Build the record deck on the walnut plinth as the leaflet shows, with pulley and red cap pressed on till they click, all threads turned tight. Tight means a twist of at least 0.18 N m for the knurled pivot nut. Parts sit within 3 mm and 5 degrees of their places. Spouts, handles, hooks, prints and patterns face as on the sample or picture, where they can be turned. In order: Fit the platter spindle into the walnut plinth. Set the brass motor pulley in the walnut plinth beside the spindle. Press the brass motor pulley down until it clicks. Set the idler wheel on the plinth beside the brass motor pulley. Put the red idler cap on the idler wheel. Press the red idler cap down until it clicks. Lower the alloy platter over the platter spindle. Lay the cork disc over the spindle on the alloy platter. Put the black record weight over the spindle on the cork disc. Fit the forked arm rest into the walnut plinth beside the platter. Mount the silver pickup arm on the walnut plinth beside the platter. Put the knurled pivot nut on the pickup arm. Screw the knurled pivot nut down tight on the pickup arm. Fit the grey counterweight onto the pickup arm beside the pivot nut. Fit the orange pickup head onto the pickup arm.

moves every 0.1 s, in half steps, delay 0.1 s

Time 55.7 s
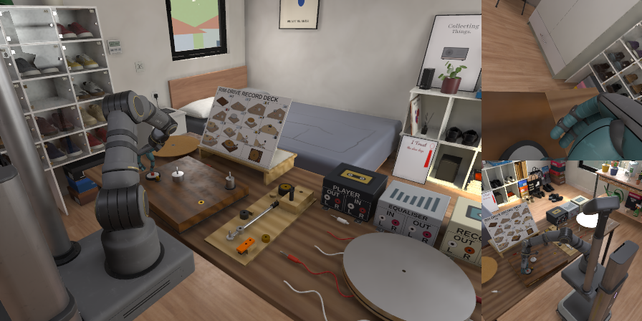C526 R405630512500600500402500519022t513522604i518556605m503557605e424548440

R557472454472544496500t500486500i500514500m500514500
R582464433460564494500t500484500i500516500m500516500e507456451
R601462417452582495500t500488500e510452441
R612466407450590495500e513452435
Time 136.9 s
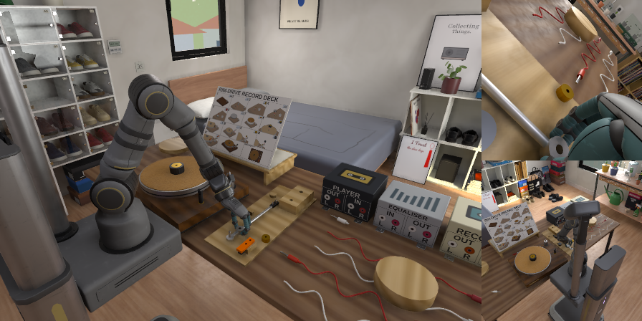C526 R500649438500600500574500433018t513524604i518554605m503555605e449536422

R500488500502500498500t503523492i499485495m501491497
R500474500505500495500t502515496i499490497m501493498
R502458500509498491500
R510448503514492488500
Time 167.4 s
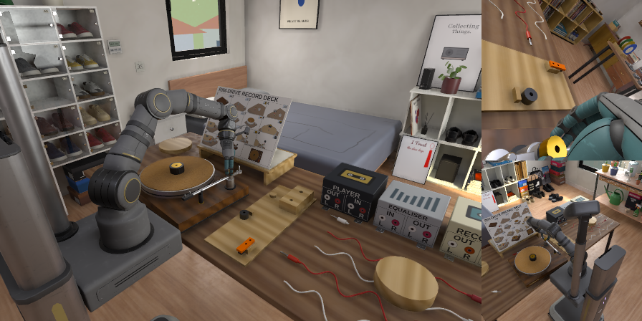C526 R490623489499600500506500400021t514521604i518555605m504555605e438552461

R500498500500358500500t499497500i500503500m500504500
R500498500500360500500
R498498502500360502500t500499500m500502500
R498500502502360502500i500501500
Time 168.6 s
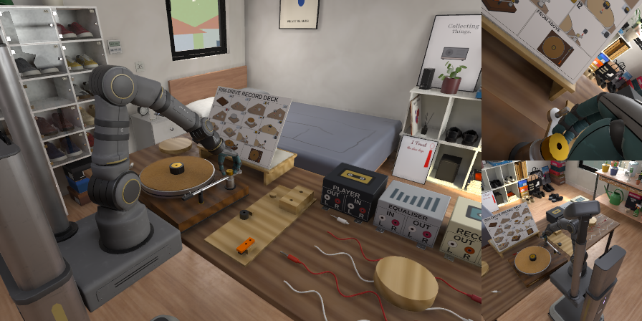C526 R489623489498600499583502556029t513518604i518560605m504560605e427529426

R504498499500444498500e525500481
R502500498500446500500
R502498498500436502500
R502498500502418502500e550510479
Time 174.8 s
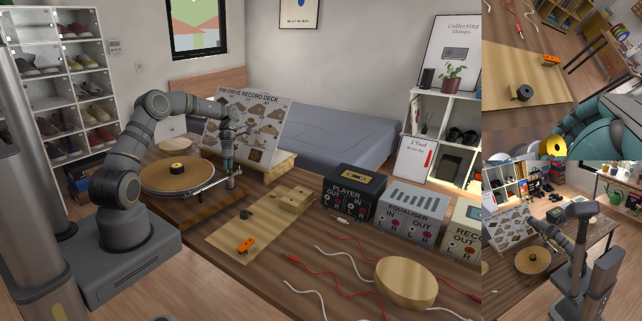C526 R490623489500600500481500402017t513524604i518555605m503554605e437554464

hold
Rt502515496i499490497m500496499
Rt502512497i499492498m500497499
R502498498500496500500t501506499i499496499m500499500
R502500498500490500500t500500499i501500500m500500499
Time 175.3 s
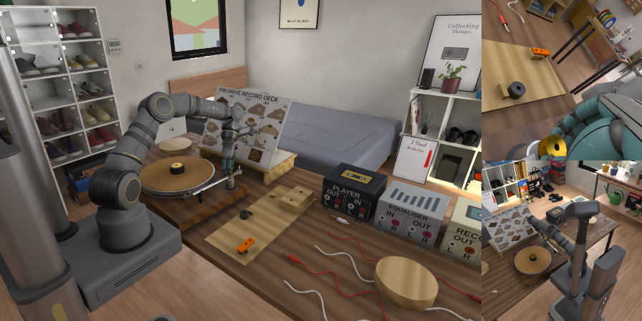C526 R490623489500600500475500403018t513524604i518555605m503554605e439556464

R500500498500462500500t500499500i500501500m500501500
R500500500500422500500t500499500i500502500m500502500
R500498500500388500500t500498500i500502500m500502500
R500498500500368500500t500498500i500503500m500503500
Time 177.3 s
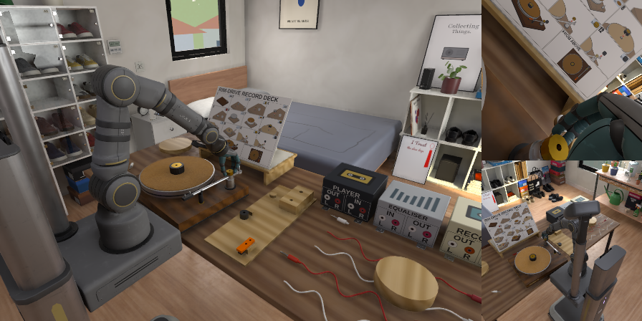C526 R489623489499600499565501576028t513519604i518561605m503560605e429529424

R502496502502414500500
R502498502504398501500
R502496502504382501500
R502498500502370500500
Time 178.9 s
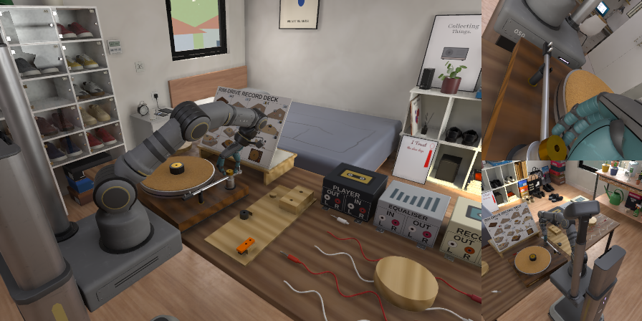C526 R490623489500600500403500475029t513519604i518561605m503560605e468557439

hold
R500498500500504500500i500499500
R502496500500506500500t500504500i500495500m500496500
hold
R502498498t500504500i500495500m500496500
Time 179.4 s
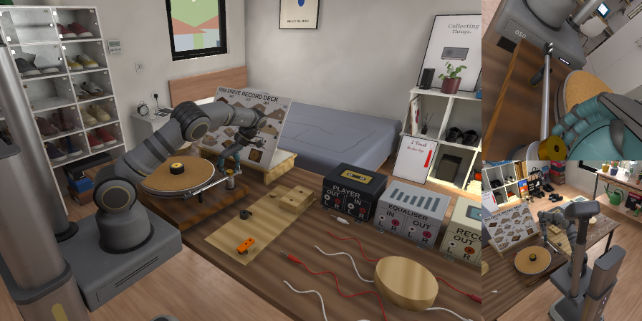C526 R490623489500600500403500476027t513519604i518559605m503559605e468557439

Rt499504500i500495500m500496500
R500500498500508500500t499499500i499500500m500496500
R500500500500544500500m500498500
R500500500500588498500t501507498i499494498
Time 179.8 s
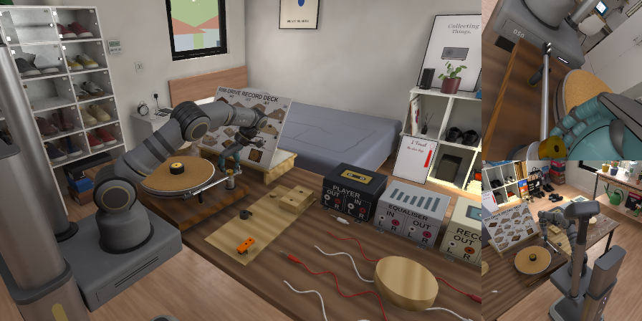C526 R490623489500600500403500478021t513522605i518555606m503555605e468557439

R500500500500622500500t501516496i500489497m501496498
R500498500502636500500t502521493i500485495m501494497
R500498500502640500500t502519494m501493497
R500498500502640500500t502519494
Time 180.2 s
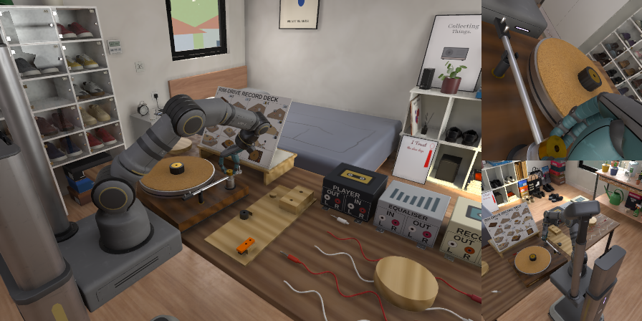C526 R490623489500600500406500533018t512523604i518554605m503554605e465549430

R500498500500640500500
R500498500500640502500
R500498500500640500500t503520494i498488496
R502500500500638500500
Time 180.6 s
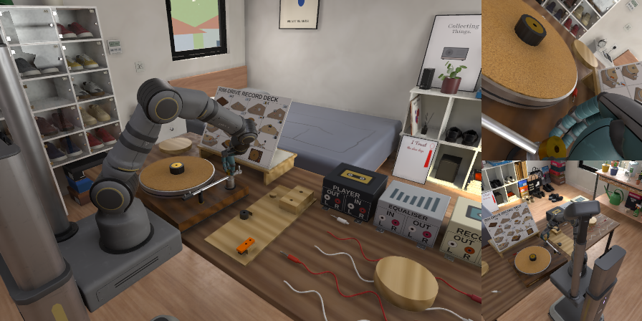C526 R490623489500600500459500591017t511523604i519553605m504554605e452537422

R502500500500626500500
R502500500500610500500
R502500498500598500500t505519494
R502500500500580498500
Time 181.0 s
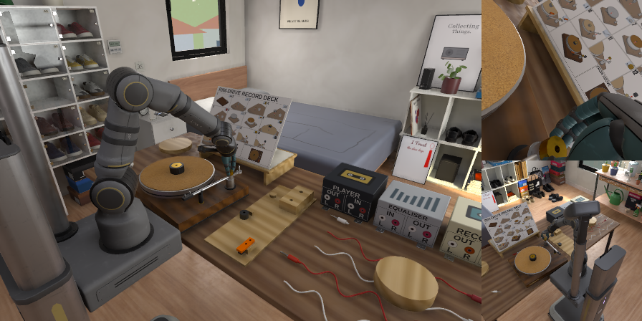C526 R490623489499600500531501595017t511524604i518554605m504555605e437531421

R500500500500566498500
R500500502500554500500
R500500502500550500500e473498520
R500500500500550500500
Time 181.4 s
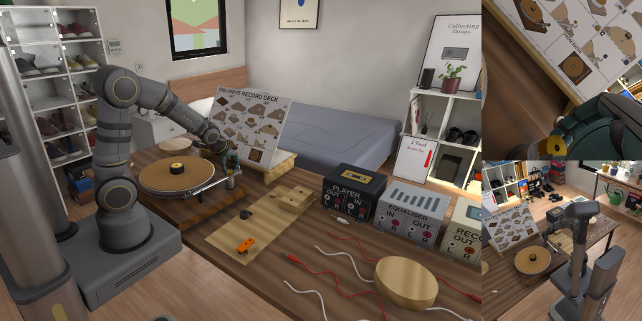C526 R490623489500600500568500574017t513524604i518554605m504555605e430529423

R500500500498560500500
R502500500498574500500e477504537
R504500501496586497500
R504498501497602495500t503517494i499485495m500491497
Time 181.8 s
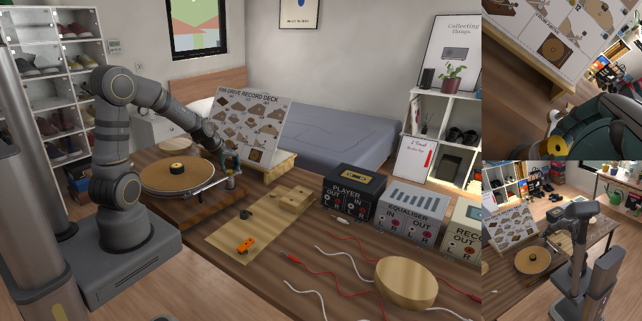C526 R490623489498600501588501548017t513525604i518555605m504555605e426529427

R504498501497620495500
R504498501496632497500
R504500501496638497500
R502500500498640500500
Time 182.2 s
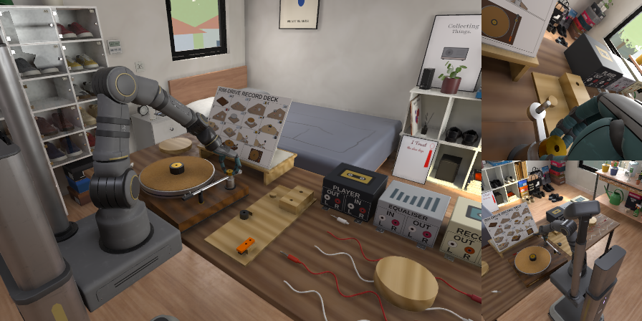C526 R490623489499600501599501486017t514524604i518554605m503554605e424532438

R502500500498640500500m500494498
R500500500498640500500
R500500500498640500500
R500500498498638502500
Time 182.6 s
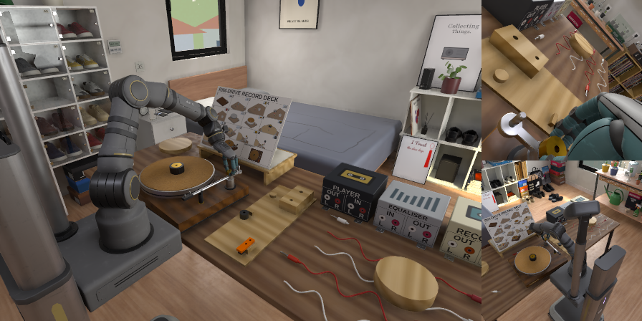C526 R490623489500600501559501419017t513524604i517554605m503554605e426543455

R500500498500638502500
R500500500500610502500
R500500500500568500500
hold
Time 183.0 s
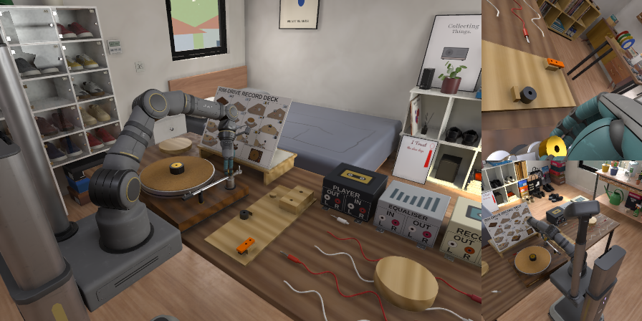C526 R490623489500600500486500401017t513524604i518554605m503554605e436555464

hold
hold
Rt501518494i500487496
R500500500500494500500t500509498i500494498m501497499
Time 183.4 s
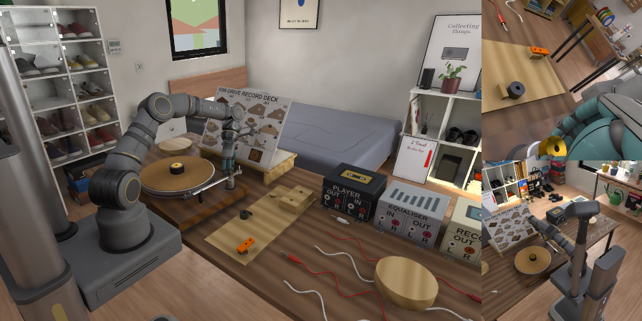C526 R490623489500600500473500404017t514524604i518554605m503554605e438556465

R500500500500482500500t500499500i499500500m500501500
R502500500500446500500i499501500
R502500500500406500500t500498500i500501500m500502500
R502498500500376500500t500498500i500502500m500502500
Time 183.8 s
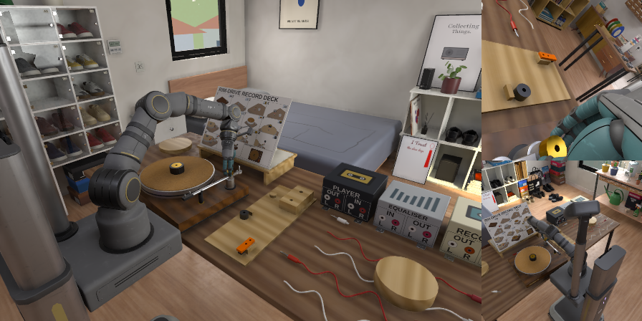C526 R490623489500600500489500401020t514522604i517556606m503555605e436555465

R500498500500364500500t499497500i500503500m500503500
R500498500500360500500t499496500i500504500m500503500
R500498500500360500500t499498500m500503500
R498500502500360500500
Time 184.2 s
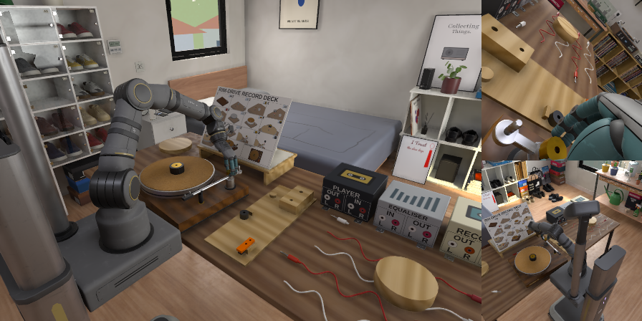C526 R491623489500600500561500420027t514519604i518559606m503558605e426544457

R498500502500362500500
R498500502500362500500m501501500
R498500500500364500500
R498500500500378500500
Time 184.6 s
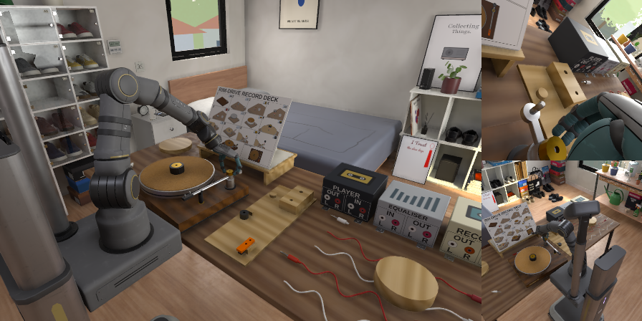C526 R490623489500600500599500488029t513518604i518561606m503560605e423534441

R498500500502396500500
R498500500502410500500
R500500500502422500500
R502498500500434498500
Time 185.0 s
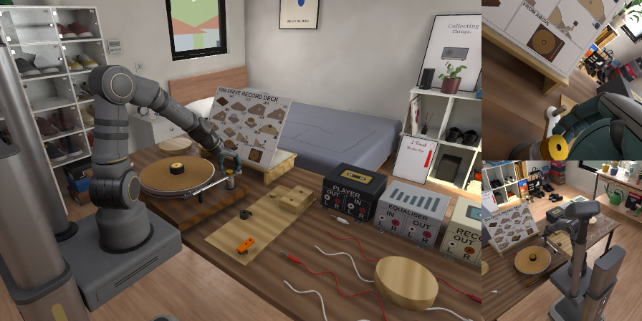C526 R489623489499600500588501547029t513518604i518561606m504560605e425530429

R504498499500444498500
R504498499500448498500
R502500498500448500500e527502480
R502498500500444500500
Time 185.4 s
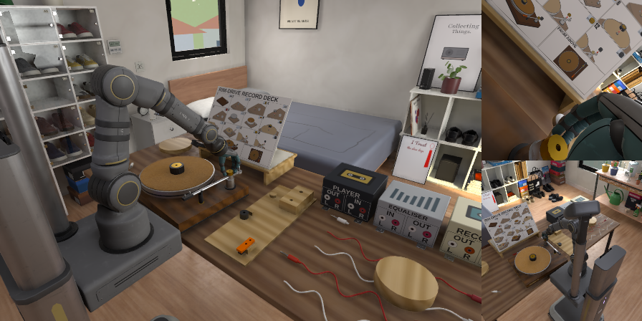C526 R490623489500600500569500573029t513518604i518561606m504560605e428529425

R502498500500428500500e545506480
R502496502502412500500
R502496502504394501500
R502496502504380501500
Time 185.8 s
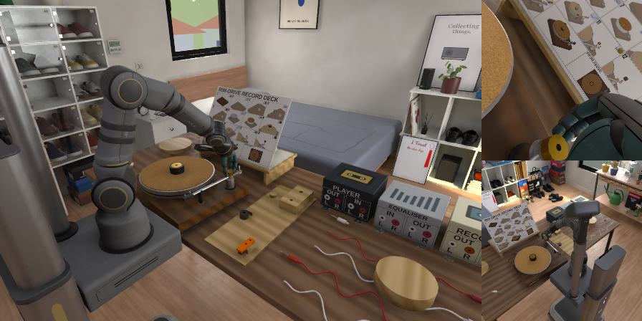C526 R490623489500600499534501594029t513518604i518561606m504560605e434530422

R502498500502368500500
R505500497500362500500
R503502496500362500500
R503502496500362500500
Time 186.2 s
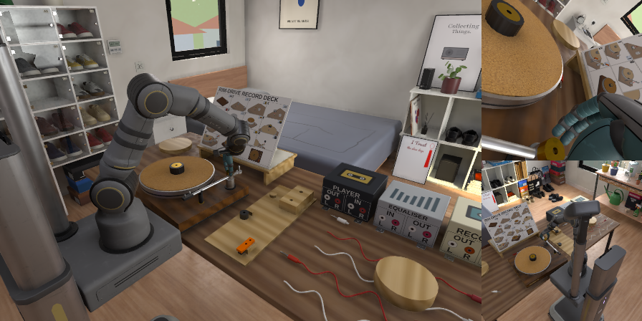C526 R490623489500600500461500592029t513518604i518561606m504560605e449535422

R501502496500362500500
R503500496498362500500
R502500498498362500500
R502500500498362500500
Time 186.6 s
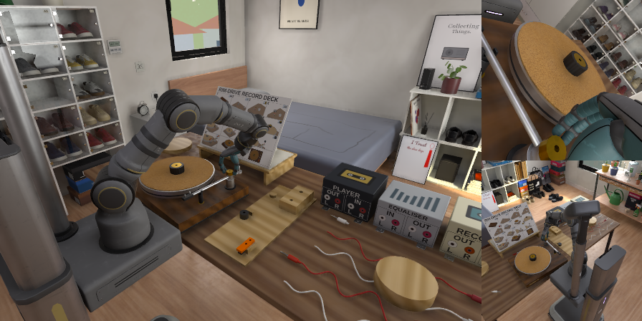C526 R490623489501600501407500536029t513518604i518561606m504560605e463547429

R502500500498386502500
R500498500498428502500
hold
hold
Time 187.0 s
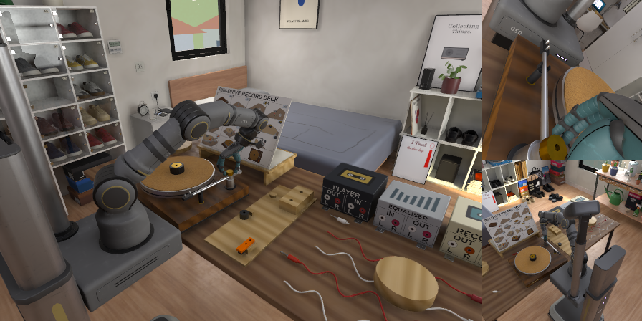C526 R490623489500600500403500478029t513518604i518561606m504560605e468557439

hold
hold
R500500500500504498500t500505500i500494500m500495500
hold
Ri500493500m500495500
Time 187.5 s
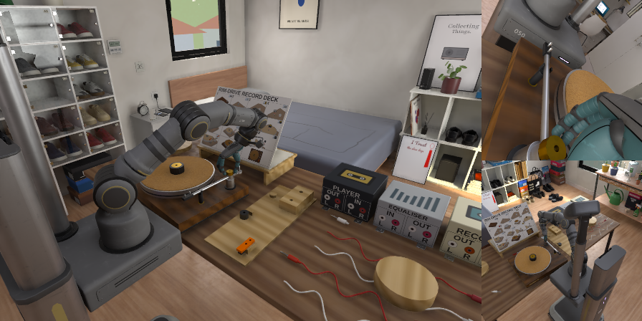C526 R490623489500600500403500477025t513520604i518558606m504558605e468557439

R500500498500502500500t499504500i500495500m500495500
Rt500499500i500498499m500495500
R502500500500508500500t500501500i500497499m500499500
R502500500500544500500t501509498i500492498m500498499
R502500500502588500500t501517495i499487496m500496497
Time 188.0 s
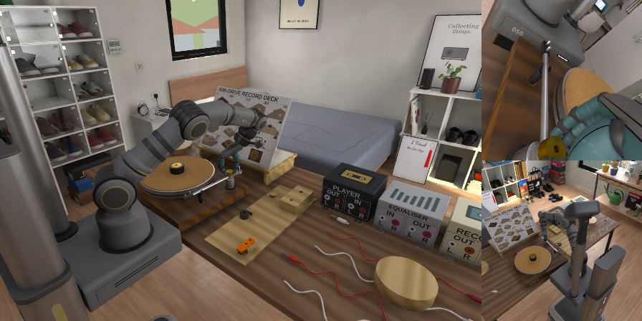C526 R490623489500600500402500480020t513521605i518555606m504554606e467556439

R500498498502622500500t502522493i499484495m500493497
R500498500502636500500t503520493
R500498500500640500500t504520493i499484494
R500498500500642500500
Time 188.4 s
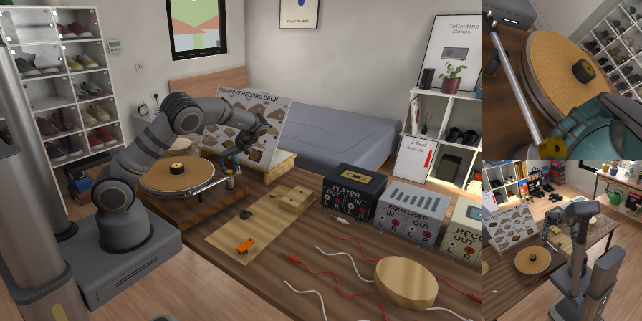C526 R490623489501600500410501543017t511524604i518554606m503553605e465549430

R500498500502642500500
R500498500502640500500
R500498500502640500500
R500500500500636500500
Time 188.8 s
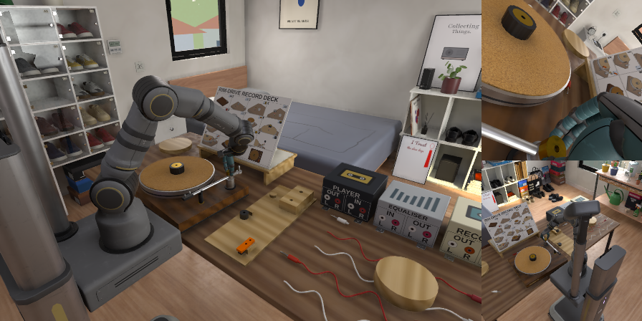C526 R490623489500600500469500595017t512523604i518553605m503553605e452537422

R500500500500624500500
R500500500500608500500
R500500500500594500500
R500500500500578500500
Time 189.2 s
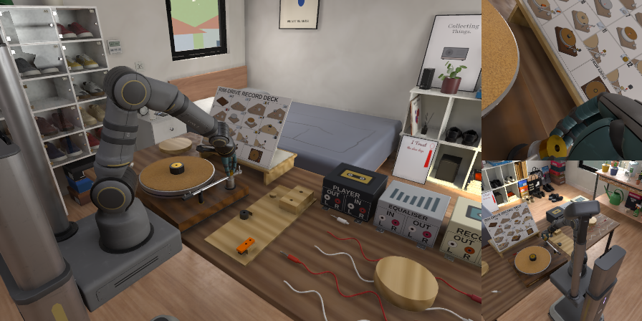C526 R490623489500600499538500592017t512524604i518554606m503553605e437531422

R500500500500564498500
R500500502500554498500
R500500502500550500500
R500500502500548500500e475500523
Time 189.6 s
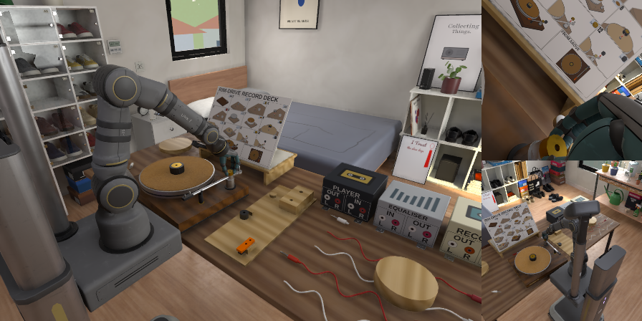C526 R490623489500600500570500571017t512524604i518554606m503553605e430529423

R500500500500554500500
R500500502498570500500t506519493
R502498500498586498500
R504498501496604497500e479514562
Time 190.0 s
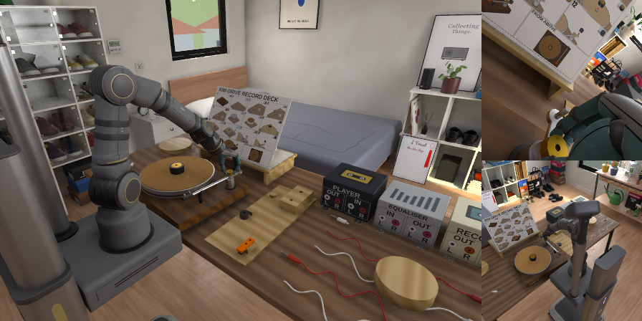C526 R490623489498600501590501544017t512525604i518555606m503554605e426529427

R504498503497618495500
R504498503496630497500
R502498502496636497500
R502498502498640500500
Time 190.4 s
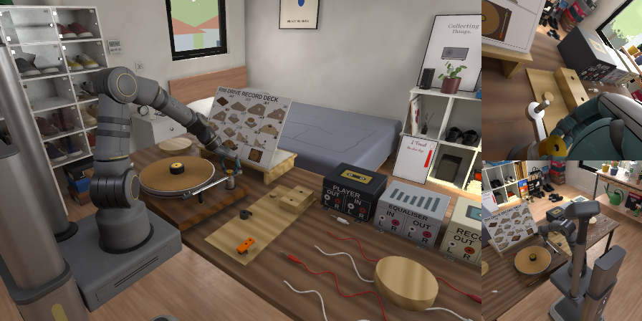C526 R490623489500600501598501478017t514523604i518554605m503552605e424532438

R502498502498640500500
R502498502498640500500
R502498500498638500500
R502498500498638502500
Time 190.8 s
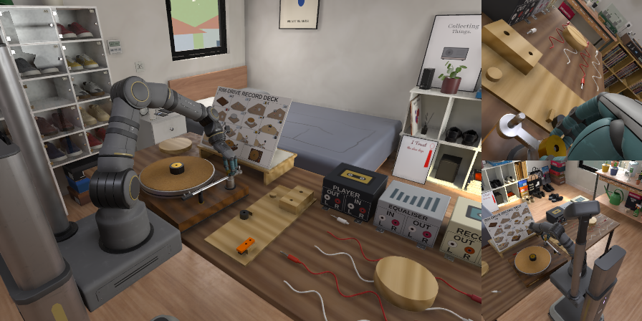C526 R490623489501600501552501415017t514523604i518554605m503552605e425542454

R502500500498638502500
R502498500498616502500t503521493i499484495
R502498500498572502500
hold
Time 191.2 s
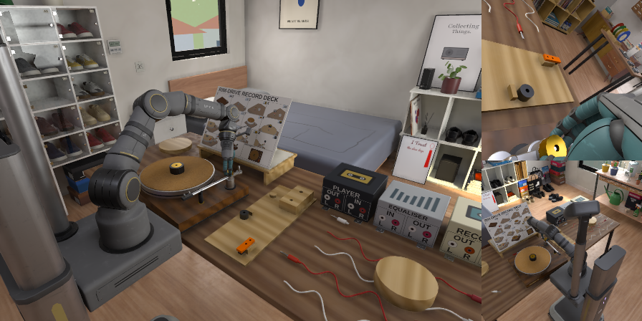C526 R490623489501600501481501402017t513524604i518554606m503552605e435554464

hold
hold
R502500500500500500500
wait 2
R502498500500494500500t503515495i500487496m500496498
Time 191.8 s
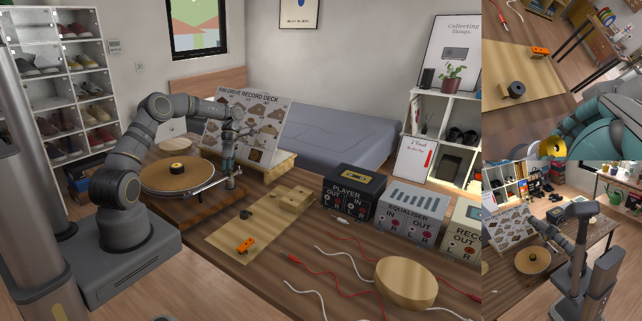C526 R490623489501600500473500404017t513524604i517554606m503553605e438556465

R502498500500482500500t501505499i500496499m500499500
R502500500500446500500t500499500i500501500m500501500
R502500500500408500500t500499500i499501500m500501500
R502500500500376500500t500498500i500501500m500502500
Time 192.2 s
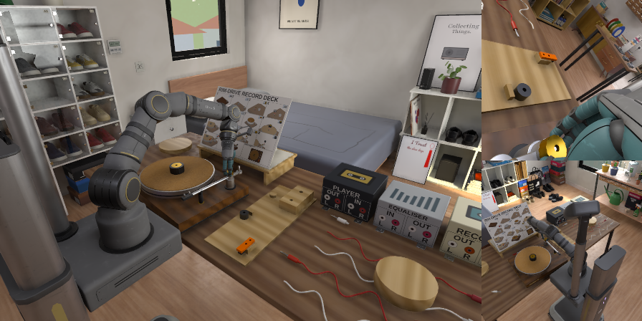C526 R490623489501600500489500401020t513522604i518556606m503554605e436555465

R502498500498364500500t500498500i500502500m500502500
R500498502498360500500t500495500i500506499m500506500
R500498502498362500500i500505499m501505500
R498500502500362500500i500502499
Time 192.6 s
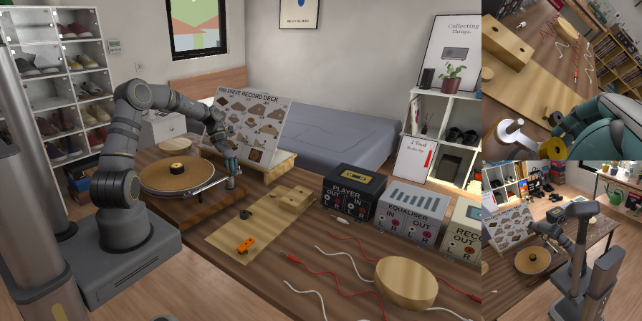C526 R491623489500600500561500421027t513519604i518560606m503558605e426544457

R500500500500362500500t499500500
R498500500500362500500t500501500
R498500500500364500500
R498500500500378500500
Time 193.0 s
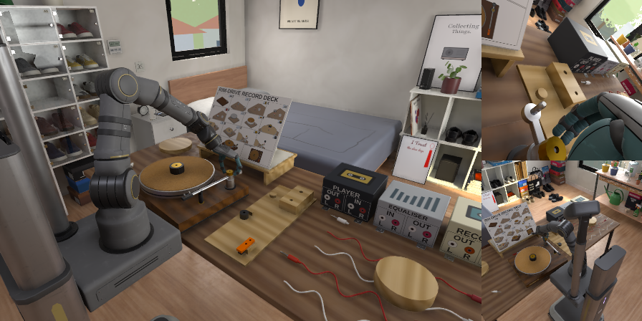C526 R490623489500600500599500488030t513518604i518561605m504560605e423534441

R498500500500394500500
R498500500500408500500
R500500500502422500500
R502498500502434500500
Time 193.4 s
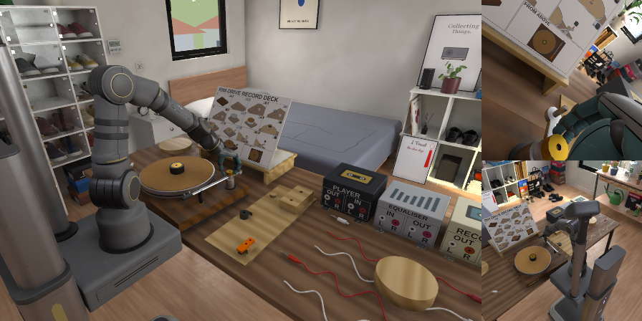C526 R489624489500600499588501547029t513518604i518560605m504560605e425530429

R504498501500444500500
R504498501500450498500e527500478
R502498500500450498500
R502500498500446500500
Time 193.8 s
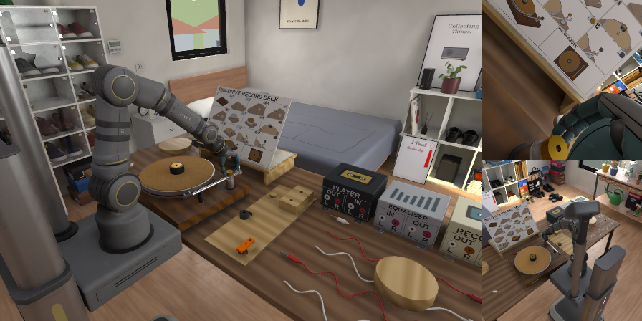C526 R490624489500600500569500572029t513518604i518560605m504560605e429529425

R502498500500430500500
R502498502502414500500e553512483
R502496502502398500500
R502496500502382500500
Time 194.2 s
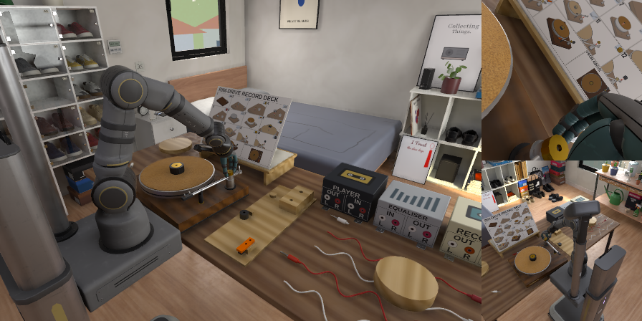C526 R489624489500600499535501594029t513518604i518560605m504560605e435530422

R502498498502370500500
R502500498502362500500
R505500497500360500500
R503500496500362500500
